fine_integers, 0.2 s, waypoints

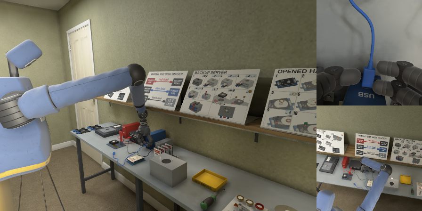R 816 35 36, 6 2 -100, -35 94 0, 19, tips 0 -23 158, 15 20 160, -15 16 159. Base. Camera 244 -1241 621, 47 86 -18, 88 -48 -3
81637,3535,3644,-5410,30290,118,1850,0,-2327,15831,1517,1967,15984,-1517,1580,15882,0,0,0

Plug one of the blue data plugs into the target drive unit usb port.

81848,3607,3717,-5357,30313,117,2081,0,-2358,15837,1517,1996,15978,-1517,2214,16085,-24,-8,2
